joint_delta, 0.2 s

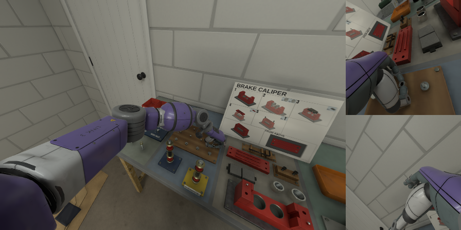R joints 39 50 21 129 -102 52 -103, 459 -226 468, 37 92 -9, 91 -35 21, 96, tips 15 -12 123, 21 106 124, 4 106 125, -13 107 122. L joints 91 13 -93 58 103 -44 -43, 556 -53 8, 0 0 -100, -23 97 0, 3, tips 18 -33 106, 19 -59 108, 7 -44 67, -10 -40 59. Torso joints 480. Base. Camera 142 28 522, 73 26 -63, 33 -94 0

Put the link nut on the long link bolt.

L521515500533491492534497t500498499i501505498m500500497r500499499 B500500500
